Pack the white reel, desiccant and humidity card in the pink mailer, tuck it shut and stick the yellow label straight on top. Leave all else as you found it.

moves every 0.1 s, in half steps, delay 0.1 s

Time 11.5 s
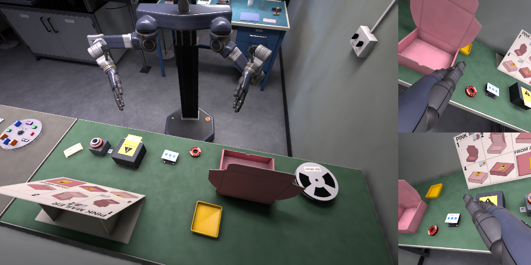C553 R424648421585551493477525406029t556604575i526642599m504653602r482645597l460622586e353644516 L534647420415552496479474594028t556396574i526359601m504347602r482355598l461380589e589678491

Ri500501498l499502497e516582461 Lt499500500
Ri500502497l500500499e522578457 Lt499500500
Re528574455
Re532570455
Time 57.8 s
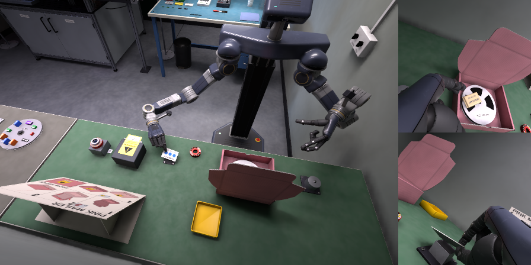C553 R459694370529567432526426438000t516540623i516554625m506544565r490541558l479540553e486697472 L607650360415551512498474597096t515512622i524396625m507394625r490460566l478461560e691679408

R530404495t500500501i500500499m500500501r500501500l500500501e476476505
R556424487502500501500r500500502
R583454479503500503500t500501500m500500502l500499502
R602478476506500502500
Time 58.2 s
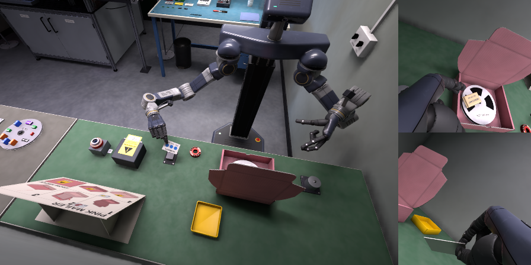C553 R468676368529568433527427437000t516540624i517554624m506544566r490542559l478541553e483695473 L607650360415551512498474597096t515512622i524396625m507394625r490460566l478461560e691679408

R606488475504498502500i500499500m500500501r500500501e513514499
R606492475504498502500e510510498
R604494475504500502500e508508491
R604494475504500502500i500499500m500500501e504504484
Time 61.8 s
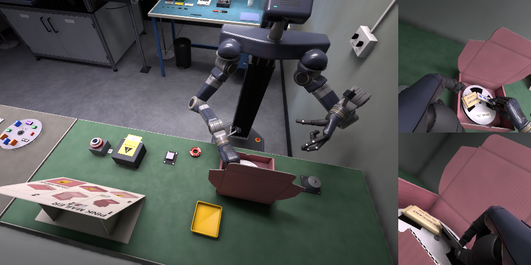C553 R545699340522577439527436428000t516539624i516555625m507544568r490542560l478541554e500706456 L607650360415551512498474597096t515512622i524396625m507394625r490460566l478461560e691679408

Rt500502500i500499500
Rt500501500i500499500
Rt500499500i500501500
Rt500497500i500503500
Rt500496500i500504500
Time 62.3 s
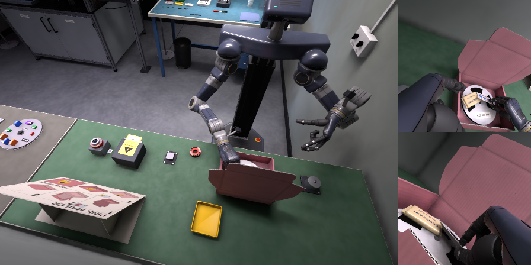C553 R545699340522577440527436428000t516537625i516556625m507544568r490542560l478541554e500706456 L607650360415551512498474597096t515512622i524396625m507394625r490460566l478461560e691679408

R499498502t500492500i499508500m500500502r500500501l500499501
Rt499493500i499507500r500499503l500499503
Rm500500502r500498503l501498503
Rm500500502r500499503l501499503
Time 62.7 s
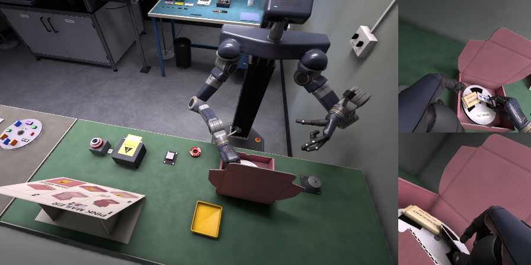C553 R545699339522577440527436428010t516530625i515564625m507544570r490540563l478539557e500706456 L607650360415551512498474597096t515512622i524396625m507394625r490460566l478461560e691679408

Rm500500502r500500502
Rm500500502r500500502
Rm500500502l500500501
Rr500500501
Rm499500502
hold
Rm500499501
R498496506 L494496498497500497500t500488502i500508500m500509500
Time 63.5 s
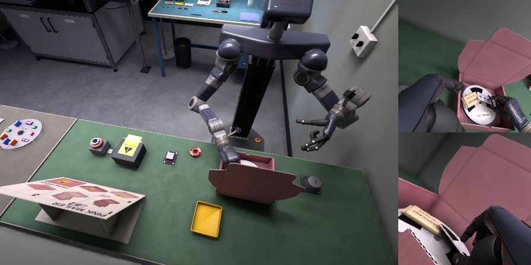C553 R545699339522577440527436428010t515529625i515564625m506544574r490540566l479539559e500706456 L607650360415551512498474597096t515512622i524396625m507394625r490460566l478461560e691679408

R496492514 L487488490495500491500t500484502i500512500m500513500
R493486521 L477482482491502485500i500512500m500513500
R492476523 L472478475487502479500i500511500m500512500
R491458522 L467474471486500477500i500513500m500512500
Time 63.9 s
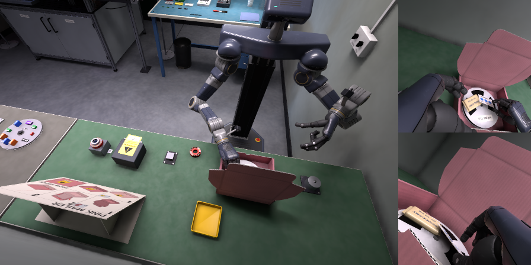C553 R544697342522577440527436428010t515529625i515564625m506543574r490540566l479539559e499706458 L604648357420559510497479598072t515496627i524409625m506408625r490460566l478461560e689670401

R493432521 L465474470486500477500t500498498i500512500m500512500
R488418523504502495500 L465474470485502479500t500492499i500512500m500512500
R482416527510504487500 L465474470483502478500t500490500i500505500m500510500
R474428530515508480500e468468484 L465474470484502476500t500489500i500505500m500505500
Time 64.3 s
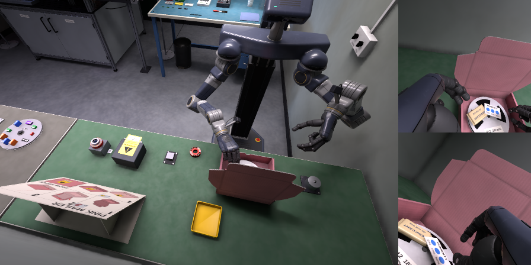C553 R542683347523577441524437426010t515529625i515564625m506543574r490540566l479539559e495702454 L597643349431572504496490599051t515491624i524425625m506423625r490460566l478461560e684657393

R469448532518510477500 L465474470484500476500t500498500i500501500m499500500
R464464533520510474500 L467474471486500477500t500493499i500506499m500504499r500500499l501500499e465436474
R465472531521510472500e491492501 L467474471486502477500t500498500i500501500m500502500l501500500e463440480
R466472529522512473500e482484501 L465474470483502478500t500495500e458444482
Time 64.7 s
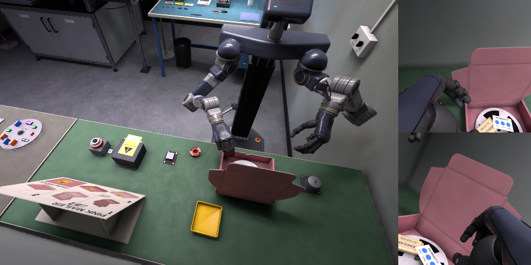C553 R535672354534580450507445417010t515529625i515564625m506543574r490540566l479539559e490698454 L590638342446584496496502600038t515482624i524430625m506428625r490460566l479461559e676643387

R468474530522512473500 L465474470483500478500t500494500i500501500m500502500
R465474531522510474500 L467474471484500476500t501485497i499507498m500507498r500500497l500500498
R467476532520510474500 L467476471484502476500t500499500i500499500m500499500r501500500l500499500
R466476529521512472500 L467476471485502479500r500500501l500500501
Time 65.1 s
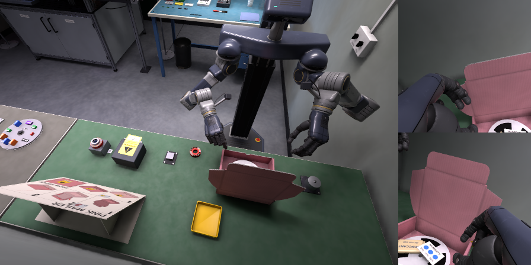C553 R528667360546579460490459409010t515529625i515564625m506543574r490540566l479539559e486694455 L583633334462591487499514599024t516472623i523433624m506433624r490460564l479461559e665632384

R466476529522512473500 L467476471485500479500l500500501
R468474530522510474500 L465476470484500476500
R467474532522510474500 L465476470484502476500
R467476532522510473500 L467476471483502478500
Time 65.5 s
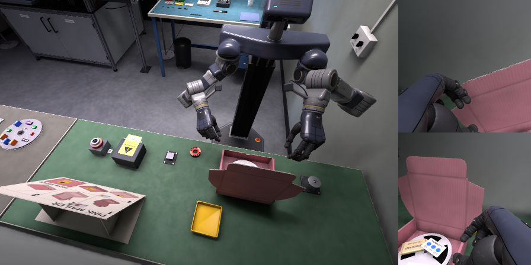C553 R521661367559574467475478406010t515529625i515564625m506543574r490540566l479539559e483690456 L575628327478595477504524597035t515478624i523428625m506428625r490460566l478461560e653624383

R467476532521510472500 L468476469483502478500
R468476530520510474500e480478511 L468476469484502476500e442470508
R468476530522510474500 L467476471484502476500e438476508
R467476532522512474500 L469476472485500479500e432494506
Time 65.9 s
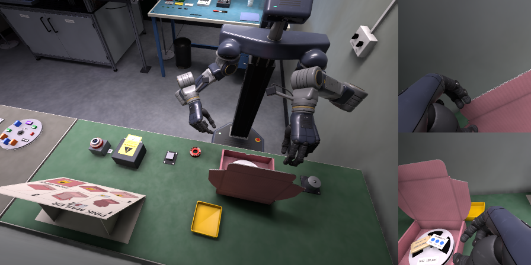C553 R514656374571565473465499406010t515529625i515564625m506543574r490540566l479539559e479686459 L568623319495594467511534594035t515478624i523428625m506428625r490460566l478461560e640618385

R469476532522512473500 L469478472485500479500e431500508
R471478527519510475500 L473482476486502481500e440502507
R477482523515506480500 L480484481487502484500e451506508
R486488518511504485500 L488490486491500490500e467510506
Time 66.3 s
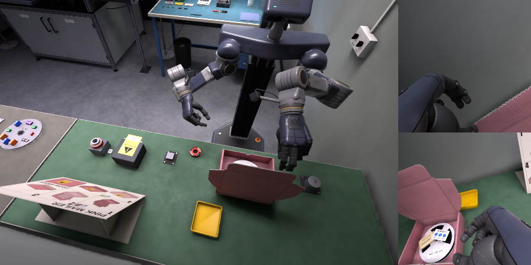C553 R507651380581554476460521411010t515529625i515564625m506543574r490540566l479539559e476683461 L562619313509590458517540590035t515478624i523428625m506428625r490460566l478461560e627618386

hold
hold
hold
hold
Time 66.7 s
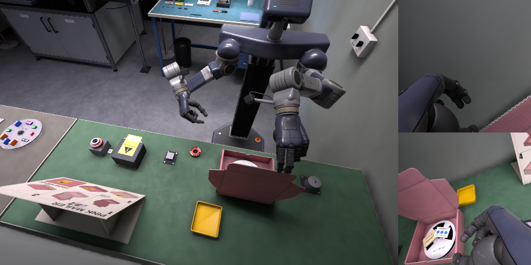C553 R506650381583551477460526412010t515529625i515564625m506543574r490540566l479539559e476682461 L561618311512589455518542589035t515478624i523428625m506428625r490460566l478461560e625618386

hold
hold
R504498502
R506498502
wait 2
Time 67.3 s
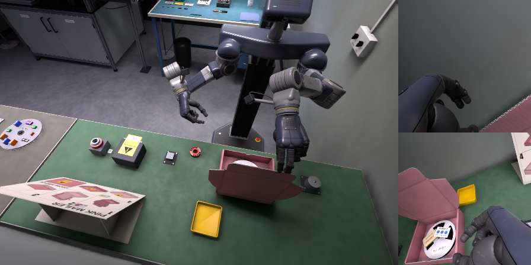C553 R506650381583551477460526412010t515529625i515564625m506543574r490540566l479539559e476682461 L561618311512589455518542589035t515478624i523428625m506428625r490460566l478461560e625618386

hold
Rt500499500i500502501m500500501
Rt499490501i500513502m499501509
Rt499476502i502525502m498515535
Rt500466499i505532499m497543547
Rt501470497i507526497m499557537
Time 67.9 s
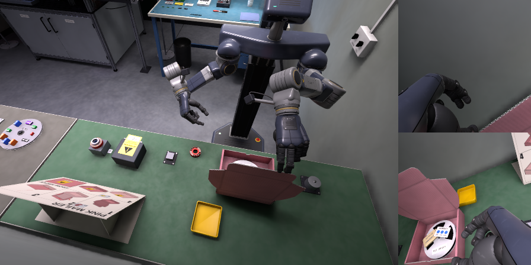C553 R506650381583551477460526412040t514512627i516584628m505550600r490540566l479539559e476682461 L561618311512589455518542589035t515478624i523428625m506428625r490460566l478461560e625618386

Rt501481496i506516496m502541514
Rt500492498m503523501
Rm502510499
Ri501503499
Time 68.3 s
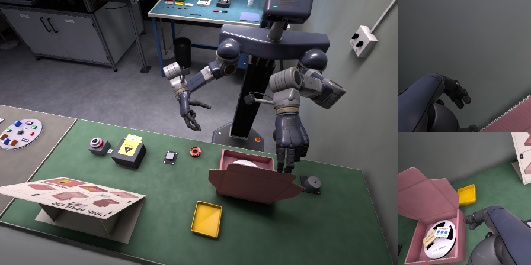C553 R506650381583551477460526412096t515488623i523602625m506603625r490540566l479539559e476682461 L561618311512589455518542589035t515478624i523428625m506428625r490460566l478461560e625618386

Rm500502500
hold
hold
Rt500512501i500492500m500491500 L503520503t500495500i500505500m500504500
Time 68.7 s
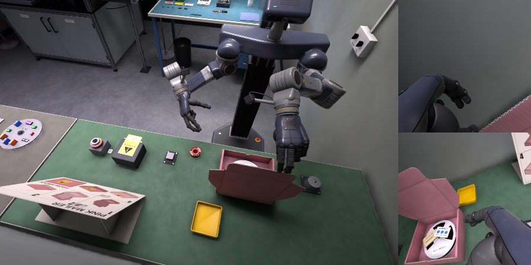C553 R506650381583551477460526412096t515488623i524604625m507606625r490540566l479539559e476682461 L561618311512589455518542589035t515478624i523428625m506428625r490460566l478461560e625618386

Rt500511501i500488500m500488500 L504542506
Rt500514501i500489500m500488500 L507550505t500495500i500505500m500504500
Rt500512500i500489500m500488500 L507548505t500497500i500504500m500504500
Rt500512500i500488500m500488500 L505542504t500494499r500500499
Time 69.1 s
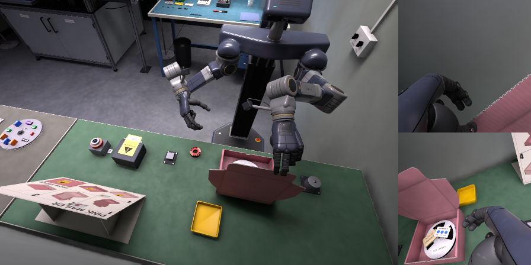C553 R506650381583551477460526412071t515504625i524589626m506591625r490540566l479539559e476682461 L561628312512589455518542589024t515472624i524434625m506433625r490460566l478461560e629624384

Rt500512500i500489500m500488500 L503536503t500499500i500501500r501500500
Rt500511500i500489500m500488500 L501520503t500495499i500503499m500502499
Rt500503500i500495500m500495500 L501506503t500502500i501500500m500499500r500500501
Rt500502500i500496500m500495500 Li500499500m500500501
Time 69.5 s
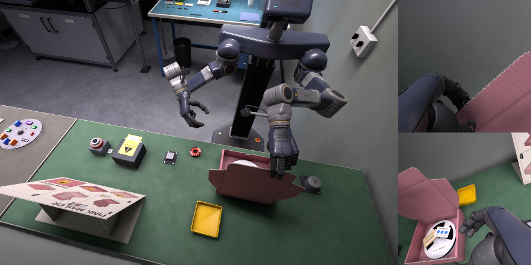C553 R506650381583551477460526412045t515517625i524576626m506577625r490540566l479539559e476682461 L561633312512589455518542589017t515468624i524437625m506435624r491460566l479461560e631627383

Rt500499500i500499500m500499500 Lt500503501m500500501
Rt500505499i500496499m500497499
Rt500503500i500499500m500499500
Rt500505500i500497500m500497500 L504498502
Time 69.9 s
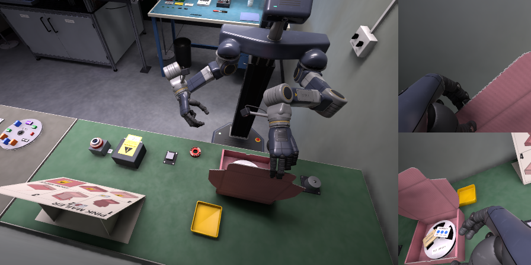C553 R506650381583551477460526412040t515519624i524573625m506575625r490540566l479539559e476682461 L561633312512589455518542589021t515472624i524435625m506435625r490460566l479461560e630627383

Rt501510498i500495499m500494499r500500497l501501498 L506498502
Rt500499500i500501500m500500501r500500501l500501500
Rm500502500r500500501l500500501
hold
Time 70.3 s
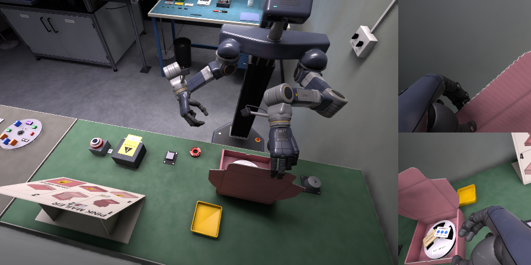C553 R506650381583551477460526412037t515521624i524573625m506573625r490540566l479539559e476682461 L561633312512589455518542589021t515471624i524435625m506435625r490460566l479461560e631627383

Rm500501500
Lt500494500i500504500m500505500
L504498502
Lt500494500i500504500m500505500
Lt500495500i500504500m500505500
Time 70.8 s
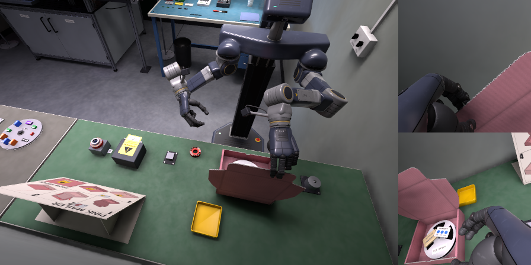C553 R506650381583551477460526412040t515519624i524574625m506574625r490540566l479539560e476682461 L561633312512589455518542589012t515466625i524439625m506440626r490460566l479461560e631627383

Lt500495500i500504500m500506500
Lt500495500i500505500m500506500
Lt500495500i500505500m500506500
Lt500500499i500505500m500501499
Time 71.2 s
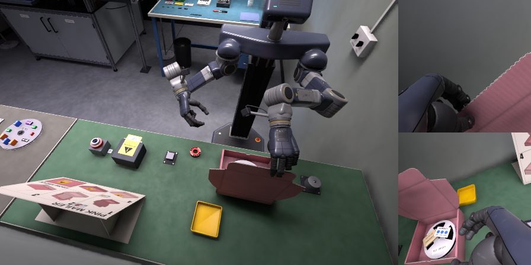C553 R506650381583551477460526412040t515519624i524574625m506574625r490540566l479539560e476682461 L561633312512589455518542589003t515462625i524444625m506445626r490460566l479461560e631627383

Li500505500
Lt501485495i499505498m499509496r500500499l500500499
Lt503472489i497509495m499514493r500500497l501500497
Lt504463483i496513493m498518491
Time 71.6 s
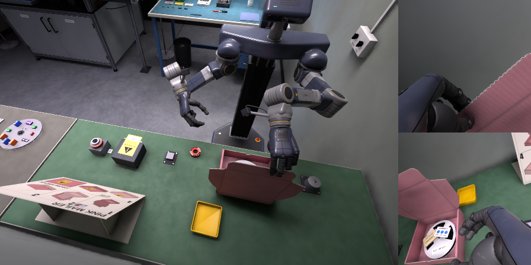C553 R506650381583551477460526412040t515519624i524574625m506574625r490540566l479539560e476682461 L561633312512589455518542589000t515461624i524447625m506446626r490460566l478461559e631627383

Lt504466483i497514493m498518490r500500497l501499497
Lr500500497
Li497515493m497519489r500500497l500500498
Lr500500497l500500498
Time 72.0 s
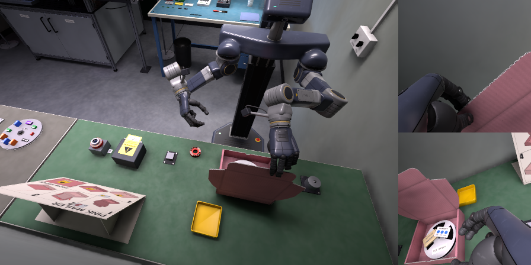C553 R506650381583551477460526412040t515519624i524574625m506574625r490540566l479539560e476682461 L562633312512589455518542589000t515458624i525447625m507445626r490460562l479460555e631627383

L503498508493500501500
L506500516483500504500r500499497l500499498e526504496
L509502525474500506500
L511504531468500508500
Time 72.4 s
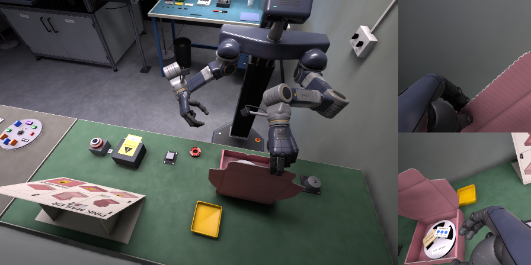C553 R506650381583551477460526412040t515519624i524574625m506574625r490540566l479539560e476682461 L562633314511585448518550585000t514458624i522446625m506445626r490460558l479459553e636628382

L509508530465500507500t506468484r500499498l500499498
L508510527465500507500
R502498501 L507516525464500509500
L508522523464500509500i498516492m499520488r499498499e517522496
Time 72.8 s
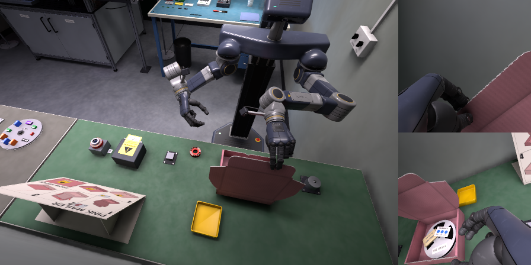C553 R506650381583551477460526412040t515519624i524574625m506574625r490540566l479539560e476682461 L563634319506569428515571569000t514458624i522446625m506445627r490459556l478458551e643633380

L507528520465498507500e512524497
L506536518465500507500e506530496
L503546514469500506500e502534496
L502556510474500504500e497538497
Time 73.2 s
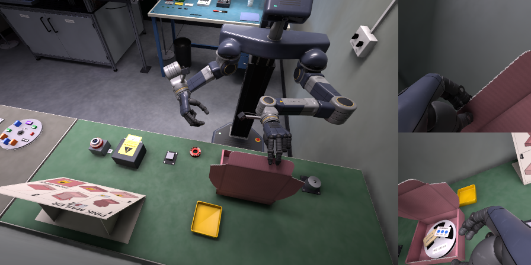C553 R507650382583551477460525412040t515519624i524574625m506574625r490540566l479539560e476682461 L564637324503546411509588546000t515457624i529446625m507444627r490457556l478458551e645637380

L500552504484500502500t504470483i491515494m498520489e494530498
L498534499494500500500e496518498
Lt504468483m498518491
L501510498503500499500
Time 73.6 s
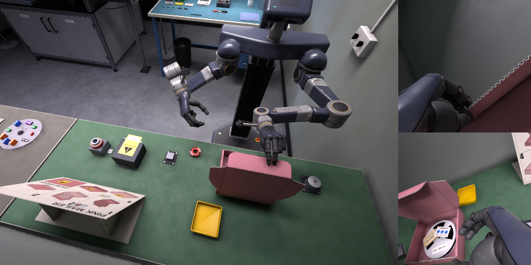C553 R507650381583551477460526412040t515519624i524574625m506574625r490540566l479539560e476682461 L564643325502535406507593535000t515457624i523445626m507445626r490457556l478458551e644641379

hold
hold
L501514503t501483493i499508497m498509496
L501518507t499500500i501500500m500501500
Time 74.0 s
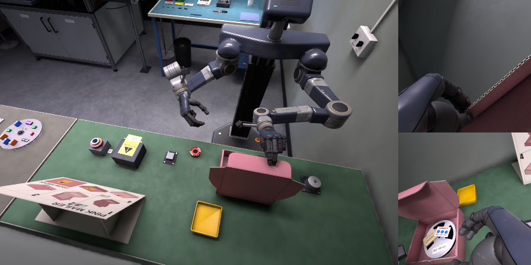C553 R507650381583551477460526412040t515519624i524574625m506574625r490540566l479539560e476682461 L564643325501535406507593535000t515457624i522445626m507445626r490457556l478458551e644641379

L500522504t500501500i500499500m500499500
L502524501t500502500i499498500m501498500
L500524500t500503499i499498499m500497499
L500524500t500509500i499494499m500495499r500501502l500501501
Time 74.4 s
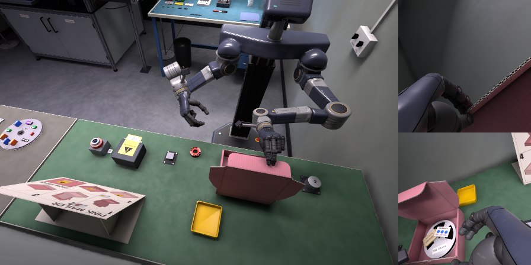C553 R507650381583551477460526412040t515519624i524574625m506574625r490540566l479539560e476682461 L565646326501535406507593535004t515460624i523440627m508441627r490457556l478458551e644643379

L501526498t500516500i500487499m500487498r501503503l501503503
L501528498t500516500i500485498m499486497r500502506l500501504
L502530496t500511500i501488498m498490497r500501504l500501503e494506500
L500528494l500499504e496506500
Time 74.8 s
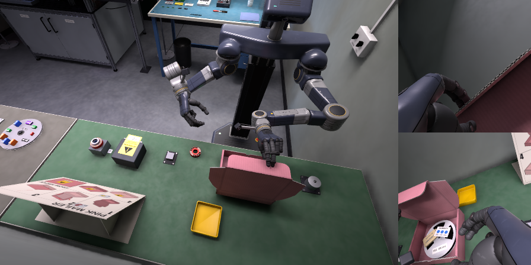C553 R507650381583551477460526412040t515519624i524574625m506574625r490540566l479539560e476682461 L564650327501536407507593536038t515476624i522422625m507423625r490460560l478460554e644645379

L500526494i502500499m499502499r500500502l501501504
L501528492i502504500m499506500r500500502l501501504
L501526487i501506500m500508500r500500502
L500522485i500508501m500510500r500500502
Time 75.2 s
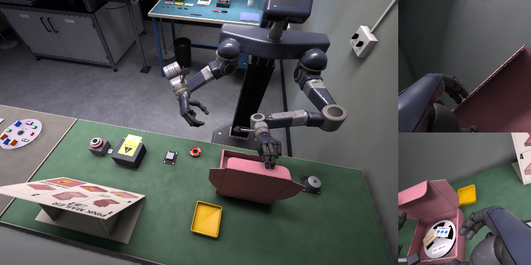C553 R506650381583551477460526412040t515519624i524574625m506574625r490540566l479539560e476682461 L564655326501535406507593535046t515479624i524417624m505418625r490460563l479461559e643648379

L501518487i500509501m500512499r500500502
L500516489i500509500m500511499r500500502
Li500508500m500509499
L504506495i499507500
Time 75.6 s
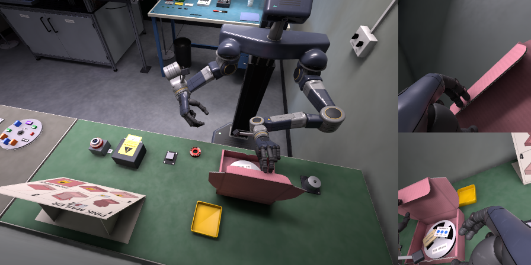C553 R506650381583551477460526412040t515519624i524574625m506574625r490540566l479539560e476682461 L563657323501535407507593535038t515479624i525424625m506428625r490460566l479461560e643649379

L503504497m501504500
Lm501498501
R503498499 L508504501t500502500i499504499m501494501
R502498490499500502500 L524504515m500494501
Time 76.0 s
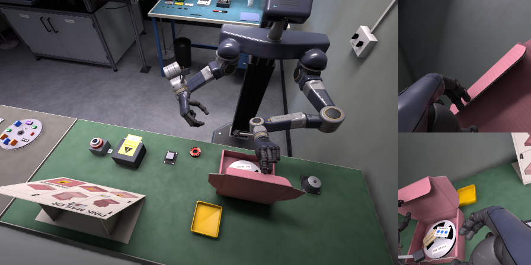C553 R506650381583551477460526412040t515519624i524574625m506574625r490540566l479539560e476682461 L563657323501536407507593536036t515479624i524425626m506431625r490460566l479461560e643649379

R501498481498500504500 L546502530504498500500e539496501
R501496472498500504500 L564496534511502505500i500502500e561490504
R501496466498500506500 L574488529517506511500e579486509
R502496460496500505500 L572482515523508516500i500498501
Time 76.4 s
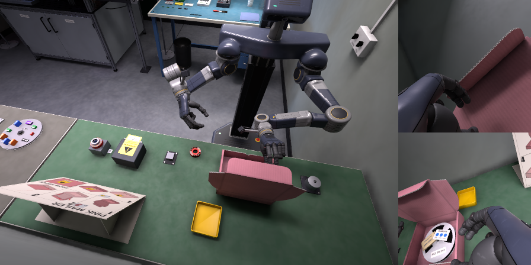C553 R506650376582553477459524412040t515519624i524574625m506574625r490540566l479539560e476680457 L573657329498541409506591540039t515481624i523428625m506426625r490460566l479461560e656647381

R500494454495502507500 L564478503526508520500
R499494452495502507500 L560476497528510521500i500499500
R500496450495500507500 L561478495530510521500e584496533
R500496450495500507500 L561478495530510521500e579494538
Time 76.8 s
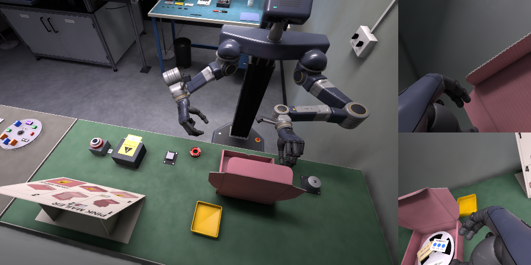C553 R505649366579556475458519411040t515519624i524574625m506574625r490540566l479539560e476677451 L586653330485557419496581558039t515481624i523426626m506426625r490460566l479461560e675646387

R499496452495500507500 L557478494527512522500e573498542
R499496452495502507500 L552480490527512522500e567500541
R499494452493502506500 L546482485528512521500e555498539
R497494451494500504500 L537484479530510521500e543498531
